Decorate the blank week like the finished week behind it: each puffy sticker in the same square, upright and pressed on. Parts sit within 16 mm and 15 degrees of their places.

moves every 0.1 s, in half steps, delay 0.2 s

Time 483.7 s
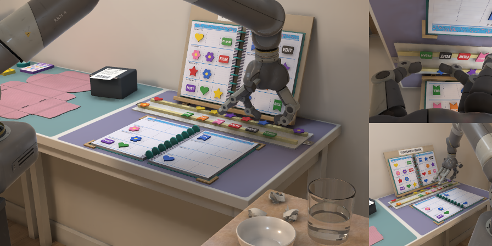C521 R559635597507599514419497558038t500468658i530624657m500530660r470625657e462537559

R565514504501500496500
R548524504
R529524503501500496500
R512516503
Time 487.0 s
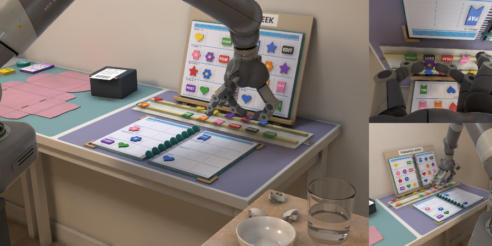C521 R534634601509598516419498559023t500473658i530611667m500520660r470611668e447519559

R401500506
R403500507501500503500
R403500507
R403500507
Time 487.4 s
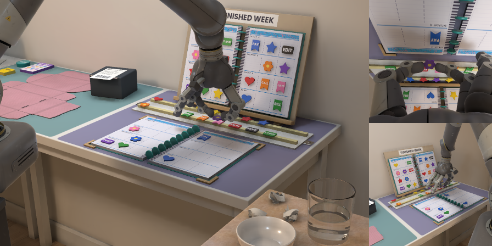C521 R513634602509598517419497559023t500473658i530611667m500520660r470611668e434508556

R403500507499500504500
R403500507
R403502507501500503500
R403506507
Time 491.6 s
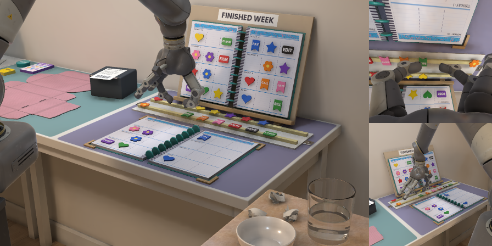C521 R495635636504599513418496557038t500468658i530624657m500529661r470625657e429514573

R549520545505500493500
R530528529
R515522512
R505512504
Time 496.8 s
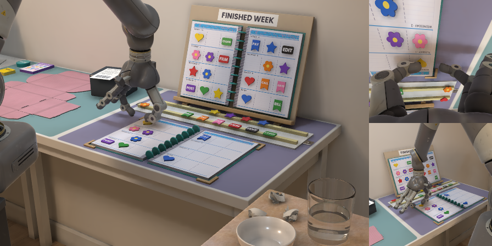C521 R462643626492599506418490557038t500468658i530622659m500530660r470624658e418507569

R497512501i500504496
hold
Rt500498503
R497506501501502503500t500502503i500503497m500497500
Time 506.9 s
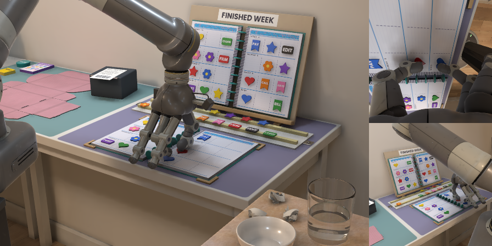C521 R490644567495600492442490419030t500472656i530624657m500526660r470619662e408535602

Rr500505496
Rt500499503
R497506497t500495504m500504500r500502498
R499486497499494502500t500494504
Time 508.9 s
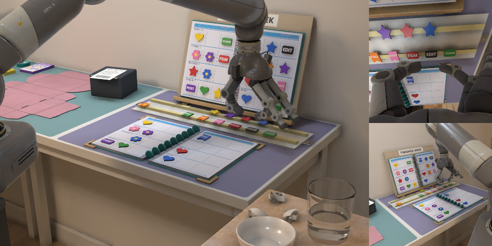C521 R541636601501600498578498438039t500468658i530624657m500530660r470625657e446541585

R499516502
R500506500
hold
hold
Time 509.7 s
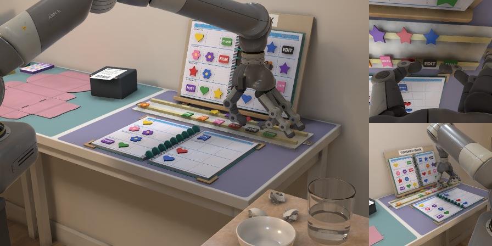C521 R542642601502600499581498441035t500469658i530624657m500528660r470625657e447544585

R500504500m500495500
Rt500502500m500495500
Rt500502500m500495500
Rt500503500m500499500
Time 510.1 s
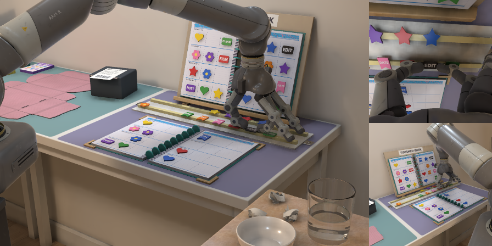C521 R542643601502600499581498441026t500473658i530624657m500523660r470625657e448545585

Rt500500499i500499501m500497498r500499501
Ri500494505m500496498r500494505
Ri500493506r500493506
R500494500i500492506r500493506
R498484499500498500500i500493505r500493505
R496470494
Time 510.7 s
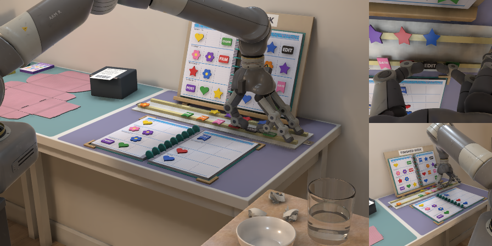C521 R542643601502600499581498441026t500473657i530619662m500522660r470620661e448545585

R491462484500500500500i500496503m500498499r500496503
R479464460i500497502r500496502
R467472436t500502500i500497502m500497499r500497502
R456490420
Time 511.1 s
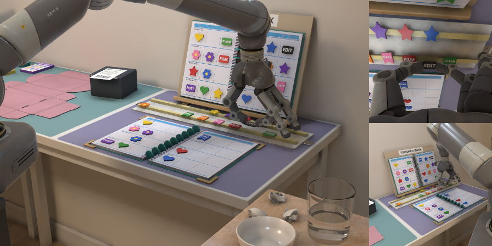C521 R540636599502600499581498442026t500473658i530613666m500522660r470614666e445538584

R456508416498500499500
R465530435
R477542461
R490540481
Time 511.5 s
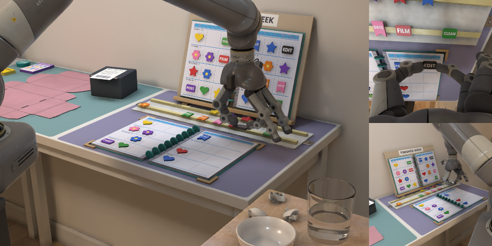C521 R531637580503600499581497442026t500473658i530611667m500522660r470611667e439528580

R498528493
R498514499
hold
R500500500
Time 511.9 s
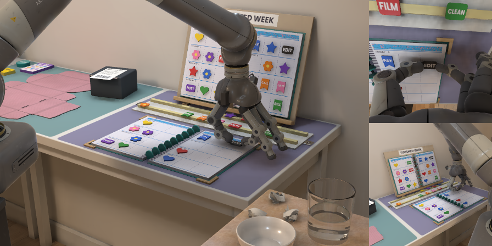C521 R530643578502600499581498442026t500473658i530611667m500522660r470611667e440529580

hold
hold
R500502500t500501500m500499500
R500506500t500499500m500501500
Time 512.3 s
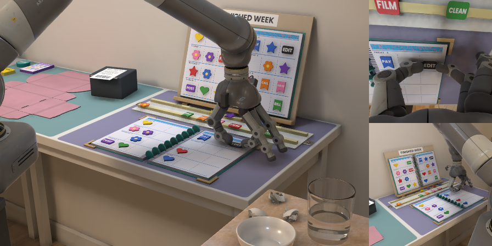C521 R530644578502600499581497442026t500473658i530611667m500522660r470611667e440530580

Rt500497500m500502500
Rt500496500m500504500
Rt500495500i500506496m500508500r500506496
R500498500t500497500i500510493m500506500r500510493
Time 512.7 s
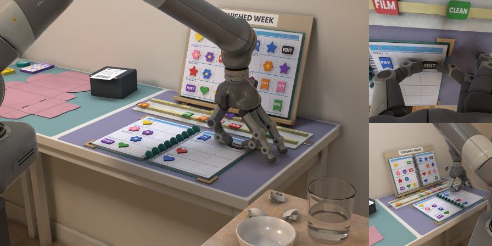C521 R530644578502600499581497442031t500470658i530611667m500524660r470611667e440530580

R500488500497500497500i500511492r500511492
R506480496496500494500i500508493r500508494
R520484486495500491500i500505496r500505496
R534498475495500491500i500503497
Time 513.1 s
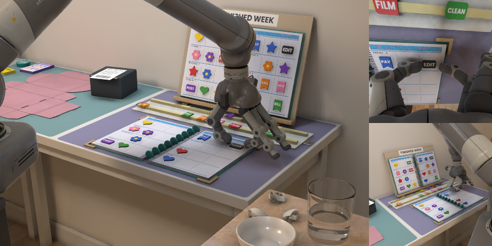C521 R530642577504600497581495442038t500468658i530621660m500529660r470622659e439529581

R525516480495500496500
R509524493r500501499
R499516502i500504497
Ri500505496
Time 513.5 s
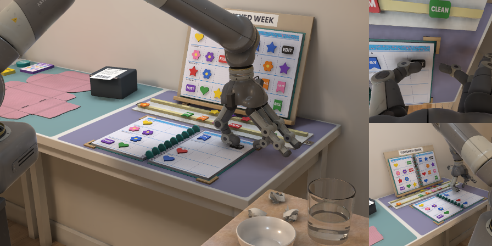C521 R535644574508600494581490442037t500468657i530621661m500529660r470624658e441531581

hold
Ri500501499
R502506501t500498503
R505486504i500501499
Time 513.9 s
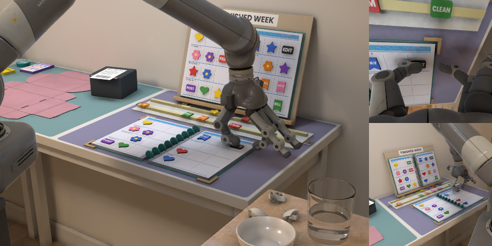C521 R535644574508600494581491442037t500469656i530624658m500529660r470624657e441531581

R512464513500500500500t500498504
R532454534503500503500t500499501
R552460555504500506500t500500499
R564482566506500507500
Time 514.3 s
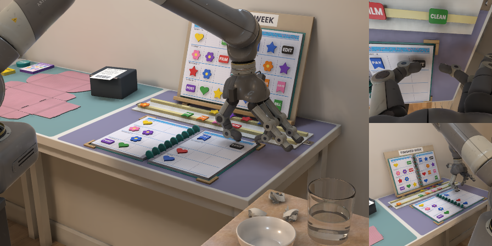C521 R538637577507600495581492442039t500467659i530623658m500529660r470624657e442532580

R562502567506500507500t500501499
R547520551
R532530534504500501500
R516526519
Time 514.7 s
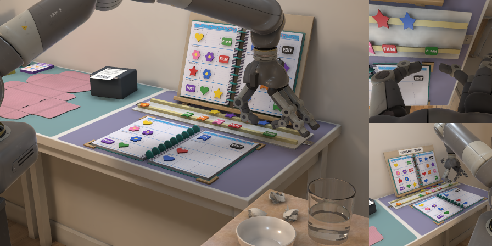C521 R551637591502600498581497442038t500468658i530623658m500529660r470624657e454545579

R504514506
R500504500
hold
hold
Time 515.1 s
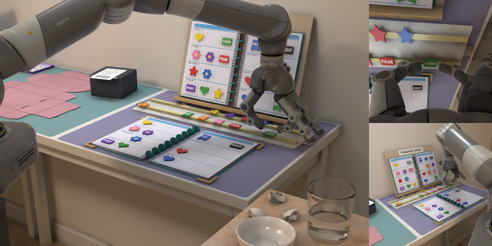C521 R553640594501600499581499442038t500468658i530623658m500529660r470624657e457549578

R501512498t500504500m500496500
R499520497498500499500t500505500m500495500
R499516497t500505500m500495500
R500504500t500504500m500495500
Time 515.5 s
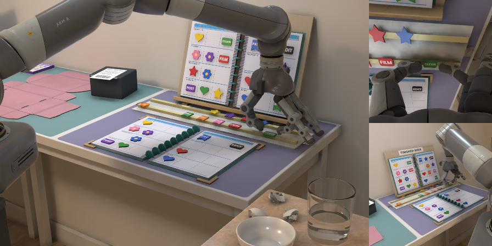C521 R553643593502600499581498442033t500470658i530623658m500527660r470624657e457550578

Rm500495500
Rt500503500m500495500
Rt500498499m500499499
Rt500500499i500499501m500497498r500497502
Ri500497503r500495504
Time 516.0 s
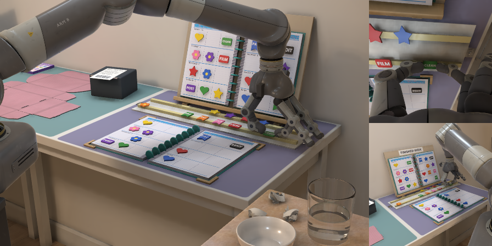C521 R553643593502600499581498442026t500473658i530623658m500523661r470624657e457550578

Rt500502500i500496504m500496499r500493506
R499494502i500496504r500493506
R497484501r500492506
R493468502t500502499i500498502r500495503e489486506
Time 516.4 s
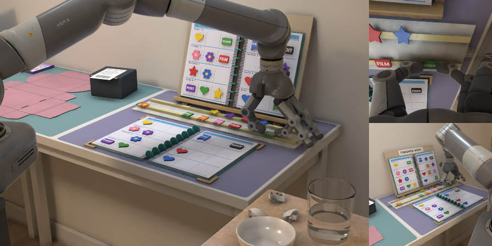C521 R553643593502600499581498442026t500473658i530620661m500522660r470619662e457550578

R481460503i500498502r500497502
R453464511499500497500i500497502r500498502
R424472518497500497500i500499501
R402484524495500496500
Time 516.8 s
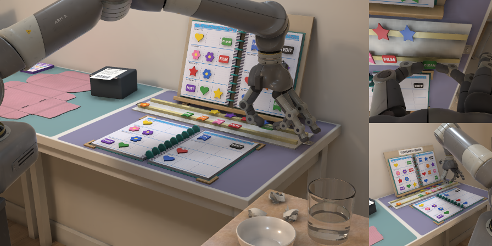C521 R550637594502600499581498442026t500472658i530617663m500522660r470613666e451543581

R396496524494500493500r500501499
R394500525492500493500r500503498
R392500524492500493500
R392500524491500494500r500501499
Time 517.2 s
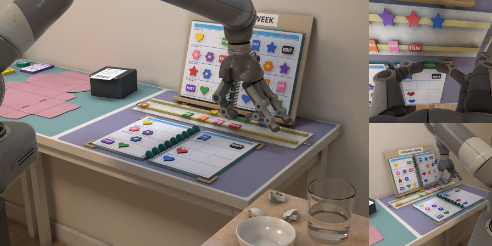C521 R529634598507600496581492442026t500472658i530616665m500522660r470612667e429529588

R394502525493500495500r500502498e400470521
R395504526494500493500
R399508523493500495500r500499500
R420524518494500498500r500496503
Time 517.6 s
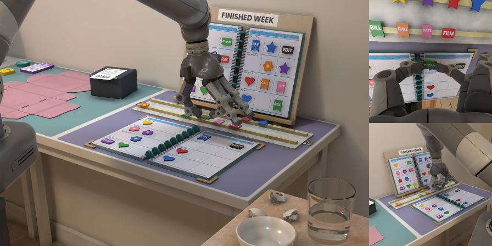C521 R505634603513599492580485442026t500472658i530616664m500522660r470614665e406521592

R445540513496500499500
R474540507
R490526503
R498512499
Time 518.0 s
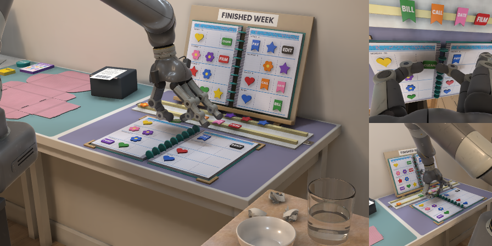C521 R489640607516598489580480443026t500472658i530616664m500522660r470612667e397521594

hold
hold
R500500500
Rm500498499
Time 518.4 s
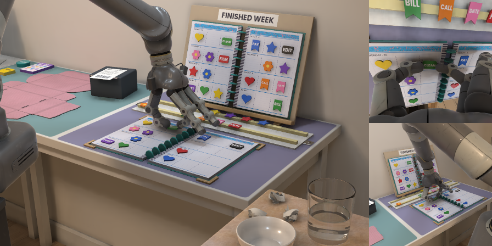C521 R489643607516598489580481443026t500472658i530616664m500522660r470611668e397522595

R500504500t500501500m500499500
R500506500t500499500m500501500
Rt500497500m500502500
Rt500496500m500504500
R500500500t500494500m500505500
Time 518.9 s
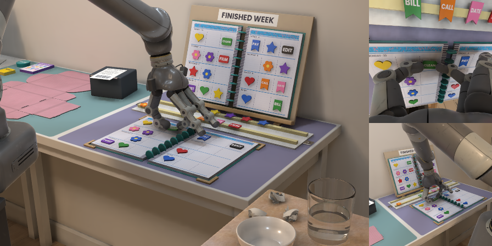C521 R489643607516598489580481443027t500472658i530616664m500522660r470611668e397522595

R500500500502500501500t500494500i500504497m500507500r500506495
R499492502506500507500t500494501i500506495r500510493
R494486504509500514500r500511492
R482494514512500518500t500501500i500505495r500508493
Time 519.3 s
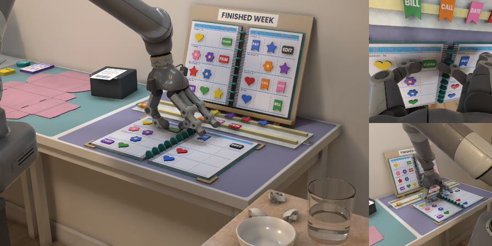C521 R489643607513599491580484442039t500466658i530618663m500529661r470615664e399521594

R469506524514500518500i500504496r500504496
R476520518508500512500r500503497
R491526505t500502500i500503497r500503497
R497518501r500503497
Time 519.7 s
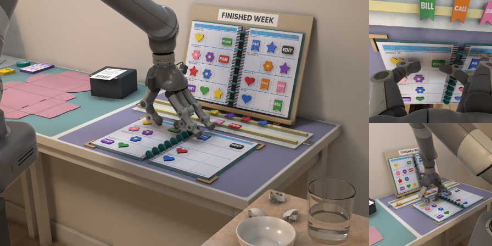C521 R484644611502600498581498442040t500467658i530620661m500530661r470620661e404519591

Rr500503497
R497512501i500503497m500500503r500503497
Ri500503497r500503497
R497508501t500504500i500506495m500498503r500506494
R502488501t500505500m500497502
R511464504
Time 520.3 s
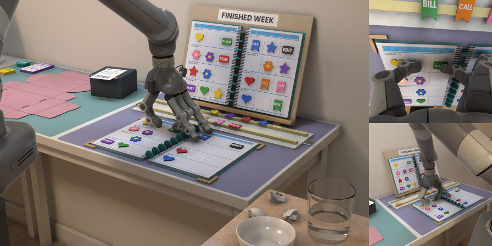C521 R484645611502600499581497441039t500468658i530618663m500530658r470617663e404519591

R542450508t500499500m500499500
R574454509t500503498i500499500m500493497r500504496
R596476514t500501500i500501499m500498500r500506495
R601494516t500503499i500499500m500493498r500505496
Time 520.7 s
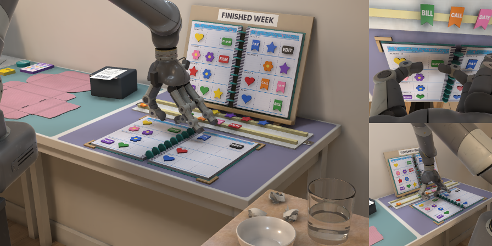C521 R490637612502600499581498442033t500471658i530624658m500527660r470619662e408519590

R599504515t500500501i500502498m500501502r500506494
R593508515t500503499i500498502m500495499r500502498
R570520512t500500501i500502499m500503502r500502498
R544530509503500499500m500502501
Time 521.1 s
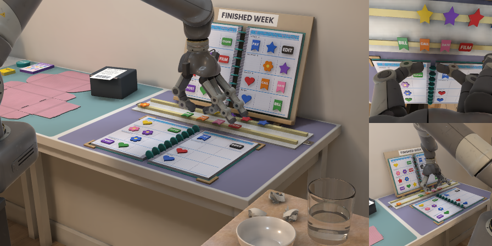C521 R512635616501600498581498442027t500473658i530624658m500523659r470623659e425531592

R520524504
R506512500t500499500
R500504500m500501500
hold
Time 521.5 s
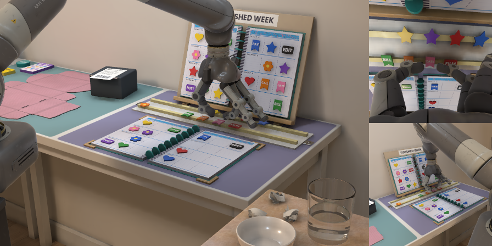C521 R520640617501600499581499442028t500473658i530624658m500524660r470625657e431536593

hold
R498510499t500505500m500496500
R499518502m500495500
R499514502t500505500m500495500
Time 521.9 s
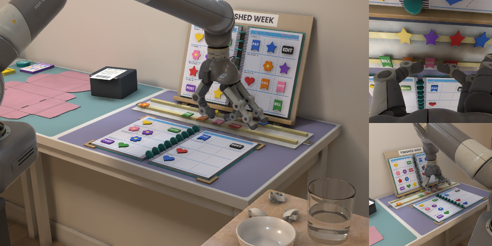C521 R520641617501600499581498442029t500473658i530624658m500525660r470625657e431536593

Rt500504500m500495500
Rm500495500
Rt500503500m500495500
Rt500499500m500499500
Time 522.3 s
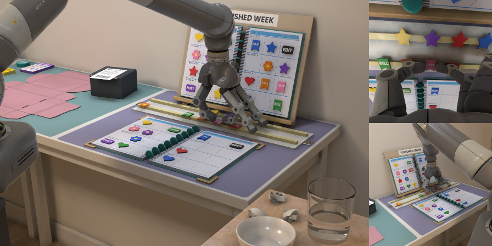C521 R520643617501600499581498442018t500478658i530624658m500519660r470625657e431537594

Rt500500499i500499500m500497498r500498502
R500502500i500497503r500493505
R500500500t500502499i500496504m500496498r500493506
R500492500i500497502r500493506
R500484500i500497502r500494505
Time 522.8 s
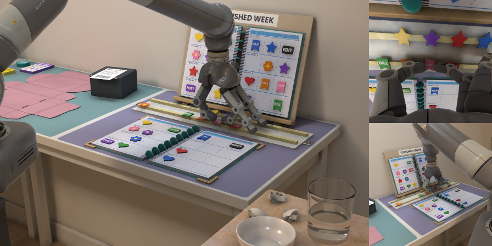C521 R520643617501600499581498442016t500478658i530620661m500518660r470620660e431537593

R498470493r500494504
R497462481r500498502e488480493
R494464455i500504497r500498501
R492472428m500497499r500497502
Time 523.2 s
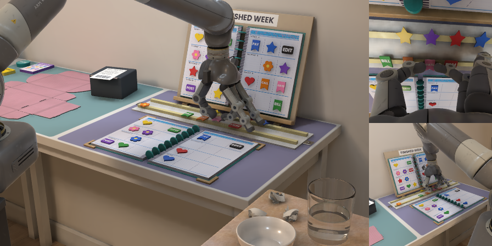C521 R520637615502600499581498441016t500478658i530612667m500517660r470613666e429534592

R491484408r500499500
R490496399r500498501
R489500397498500499500
R489500397
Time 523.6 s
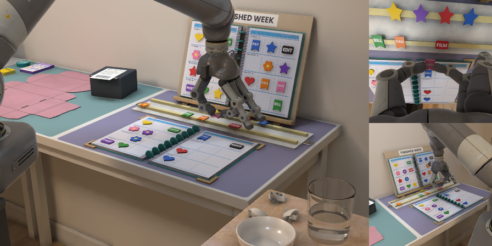C521 R518634597502600500581498442016t500478658i530615665m500518660r470611667e427525586

R488498399
R490500399
R490506399
R489514403
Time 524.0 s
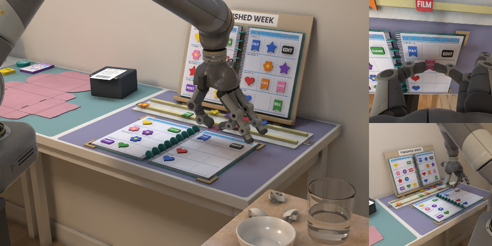C521 R516634577502600499581498442016t500478658i530615665m500518660r470610668e428517577

R492530428
R496542455e521514502
R497540480e518518509
R498528493
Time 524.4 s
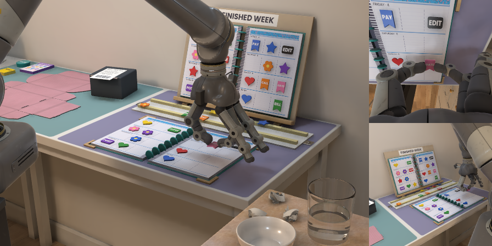C521 R515639558502600499581498442016t500478658i530615665m500518660r470610668e432516573

R499512497
R500504500
hold
hold
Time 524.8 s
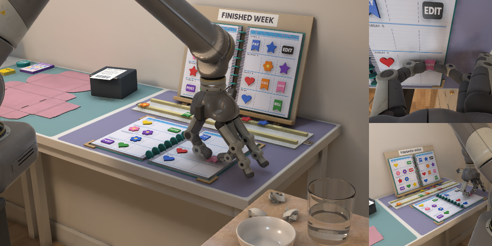C521 R514644557502600499581498442016t500478658i530615665m500518660r470610668e434518573

R500502500i500501499
R500506500t500501500m500499500
Rt500499500i500501500m500501500
Rt500497500m500502500
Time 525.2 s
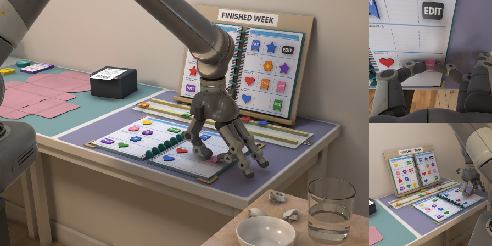C521 R514645557502600499581498442016t500478658i530613666m500518660r470610668e434518574

Rt500496500i500502499m500504500
R500498500t500495500i500505496m500507500r500505496
R501488498497500497500i500507495r500509493
R504480495494500493500i500507494r500511492
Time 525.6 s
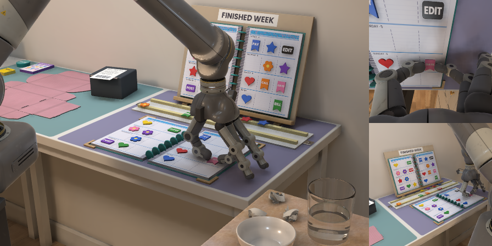C521 R514644557502600499581497442023t500475658i530616665m500521660r470611667e434518574

R516486487495500491500i500506495
R528498479495500491500r500506495
R522514483i500505496r500503497
R507524494
